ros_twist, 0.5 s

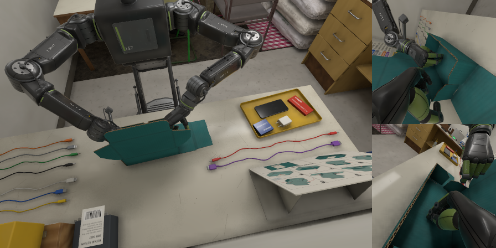R 480 -56 15, -2 2 -100, -1 100 2, 0, tips 16 52 121, 24 44 123, 5 45 122, -10 42 57, -21 41 52. L 508 95 83, 53 -2 -85, 1 100 -2, 27, tips 16 -18 108, 16 -76 108, 6 -44 76, -10 -40 66, -22 -40 59. Base. Camera 870 105 755, -52 5 -85, 17 98 -5

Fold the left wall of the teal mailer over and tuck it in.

right_twist: {linear: {x: -0.001, y: 0.001, z: 0.000}, angular: {x: 0.00, y: 0.00, z: 0.00}}
right_gripper: {position: 0.000}
right_thumb: {thumb_x: -0.001, thumb_y: -0.001, thumb_z: 0.001}
right_index: {index_x: 0.000, index_y: 0.001, index_z: -0.001}
right_middle: {middle_x: 0.000, middle_y: 0.003, middle_z: 0.001}
right_ring: {ring_x: 0.000, ring_y: 0.000, ring_z: 0.000}
right_little: {little_x: -0.001, little_y: 0.001, little_z: -0.002}
left_twist: {linear: {x: -0.042, y: 0.081, z: 0.010}, angular: {x: -0.16, y: 0.59, z: 0.12}}
left_gripper: {position: 0.029}
left_thumb: {thumb_x: 0.000, thumb_y: 0.000, thumb_z: 0.000}
left_index: {index_x: 0.000, index_y: 0.000, index_z: 0.000}
left_middle: {middle_x: -0.001, middle_y: -0.001, middle_z: -0.002}
left_ring: {ring_x: 0.000, ring_y: 0.000, ring_z: 0.000}
left_little: {little_x: 0.000, little_y: 0.000, little_z: 0.000}
cmd_vel: {linear: {x: 0.000, y: 0.000}, angular: {z: 0.000}}
